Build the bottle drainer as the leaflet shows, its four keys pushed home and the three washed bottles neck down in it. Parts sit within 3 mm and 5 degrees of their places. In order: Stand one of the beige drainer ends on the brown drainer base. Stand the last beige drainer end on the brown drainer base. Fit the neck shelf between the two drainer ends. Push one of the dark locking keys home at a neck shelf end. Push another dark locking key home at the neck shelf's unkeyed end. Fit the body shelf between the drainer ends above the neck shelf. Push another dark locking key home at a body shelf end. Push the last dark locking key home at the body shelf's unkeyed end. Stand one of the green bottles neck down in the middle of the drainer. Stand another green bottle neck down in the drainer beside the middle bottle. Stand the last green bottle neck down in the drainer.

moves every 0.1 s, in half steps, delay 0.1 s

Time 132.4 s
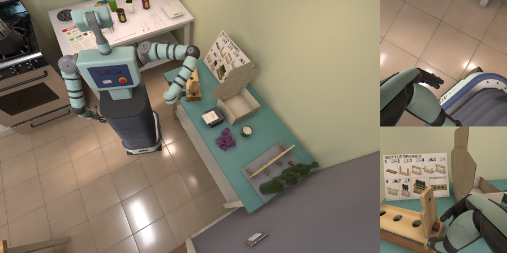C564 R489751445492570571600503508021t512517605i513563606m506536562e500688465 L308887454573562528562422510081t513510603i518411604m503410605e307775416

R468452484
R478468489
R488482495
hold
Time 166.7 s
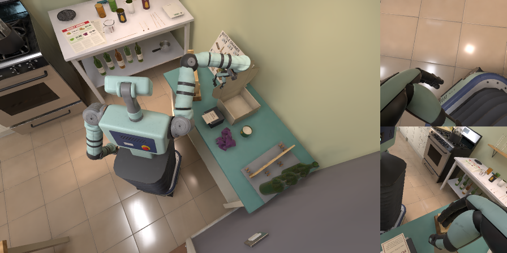C564 R542714428495595469416512554024t513521605i517558605m504557605e496661418 L367887372579562500561422487081t513510603i518411604m503410605e354775337

hold
hold
R504480486488494495500
R511468478475486489500
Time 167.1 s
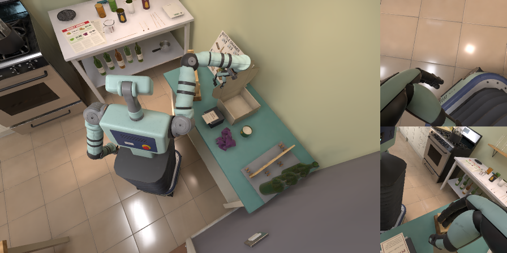C564 R542714428495595468416514553024t513521605i517558605m504557605e496660418 L367887372579562500561422487081t513510603i518411604m503410605e354775337

R519462469464480486500
R529460461458476482500
R536464454455476482500
R541470450453474481500
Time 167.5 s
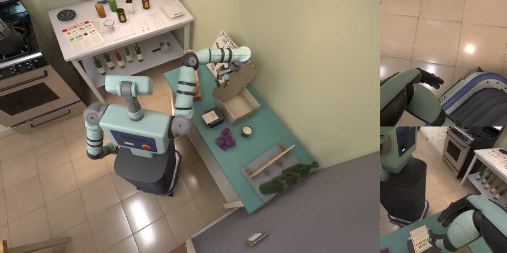C564 R548706420513582444412536532024t513521605i517558605m504557605e498658416 L367887372579562500561422487081t513510603i518411604m503410605e354775337

R542476449453472481500
R541482450455472482500
R540490448456470483500
R540496445456468483500
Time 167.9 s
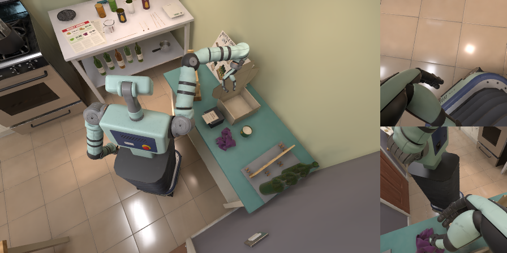C564 R557701410534558426415552502024t513521604i517558605m504557605e497661418 L367887372579562500561422487081t513510603i518411604m503410605e354775337

R541500443457466485500
R541506443456464488500e473546526
R543514442456462488500
R544520439460460490500
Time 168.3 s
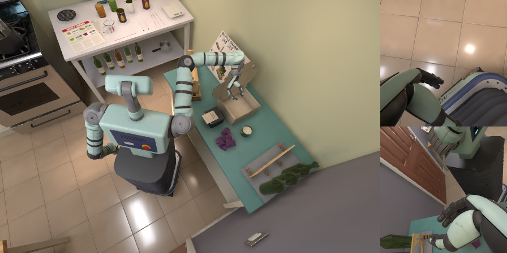C564 R567700398558528424425556463024t513521604i517558605m504557605e491671424 L367887372579562500561422487081t513510603i518411604m503410605e354775337

R544526439464460493500
R544530436463458495500
R546534435464456497500e486554517
R546540435466454501500
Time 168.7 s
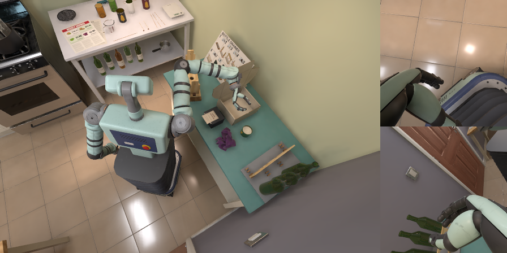C564 R579705385581504441445543428024t513521604i517558605m504557605e487683429 L367887372579562500561422487081t513510603i518411604m503410605e354775337

R547546432468454504500
R548550430470454508500
R548552430472454511500
R549556429473454517500
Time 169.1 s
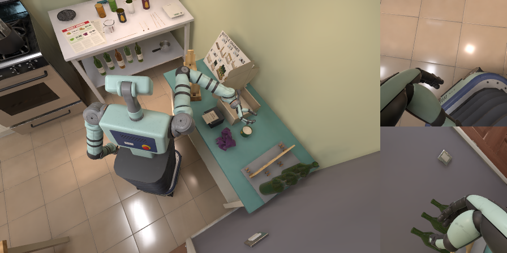C564 R592716370597495477478518404024t513521604i517558605m504557605e492707433 L367887372579562500561422487081t513510603i518411604m503410605e354775337

R550560426475454521500
R550562426477456524500
R551564428478458531500
R553566427480460534500
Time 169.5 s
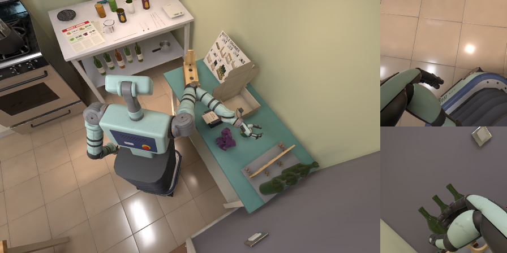C564 R604731357599511510510498401024t513521604i517558605m504557605e509742423 L367887372579562500561422487081t513510603i518411604m503410605e354775337

R554568429479462537500
R554568429481464540500
R555570430483468544500
R554570433484472546500
